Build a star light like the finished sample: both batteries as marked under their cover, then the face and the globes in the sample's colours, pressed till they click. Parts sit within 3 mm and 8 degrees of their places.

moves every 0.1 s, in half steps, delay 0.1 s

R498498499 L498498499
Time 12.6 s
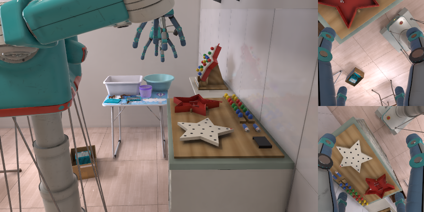C522 R501526443499600499482500598126t500427623i572500623m500572623r428500623e494494373 L501550526500600500518500402126t500573623i573500623m500427623r427500623e454510580

R498502499e502512501 L498502499
R498514499e505532504 L498514499e500518500
R498530499e506554505 L498530499e500534500
R498544499e506566505 L497542501e500546500
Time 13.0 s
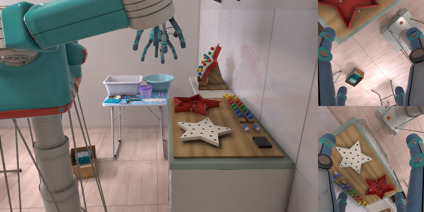C522 R501529443499600499482500598126t500427623i572500623m500572623r428500623e494497374 L501553526500600500518500402126t500573623i573500623m500427623r427500623e454512580

R498552499e506570505 L497552501e499552502
R497550501e506568505 L498552499e499552502
R497544501e505558504 L498544499e502546501
R498542499e503554504 L498540499e502544501
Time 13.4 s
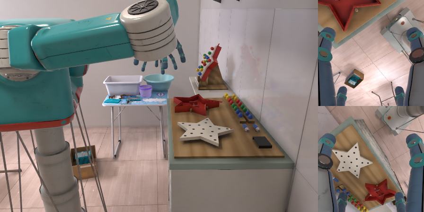C522 R501540443499600499482500598126t500427623i572500623m500572623r428500623e496511375 L501564526500600500518500402126t500573623i573500623m500427623r427500623e454523580

R498542499e505556504 L498540499e502546501
R498536499e505552504 L498536499e502542501
R497526501e504544506 L498526499e502534501
Re502528505 Le501522498
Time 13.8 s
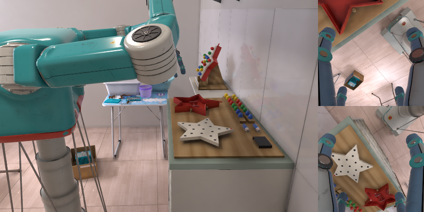C522 R501549443499600499481501598126t500427623i572500623m500572623r428500623e496523376 L501573526500600500518500402126t500573623i573500623m500427623r427500623e454532581

hold
hold
hold
R498500499
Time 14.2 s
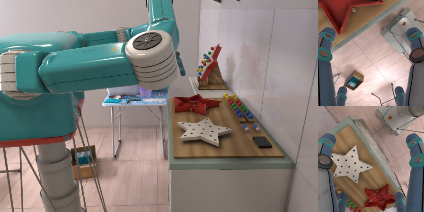C522 R501549443499600499481500598126t500427623i572500623m500572623r428500623e497526376 L501573526500600500518500402126t500573623i573500623m500427623r427500623e455535580

L497500501
B500500496
B501500488
B502500476
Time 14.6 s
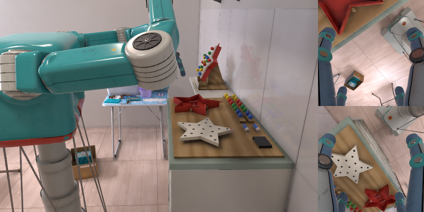C522 R501550443499600499482501598126t500427623i572500623m500572623r428500623e497526376 L501574526500600500518500402126t500573623i573500623m500427623r427500623e455535581

R497498496 L499498497 B502499466
B503498458
L499498497 B504497450
B504495443
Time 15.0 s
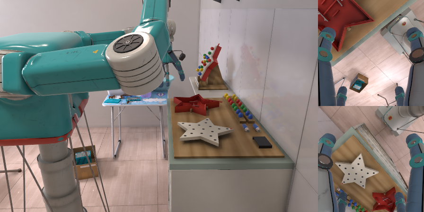C522 R500549434499600499491501600126t500427623i572500623m500572623r428500623e489526369 L507573517500600500509500400126t500573623i573500623m500427623r427500623e466535576

R501498498500502500500 L501498498 B504493438
B505491435
B506488433
L501498498 B506486431
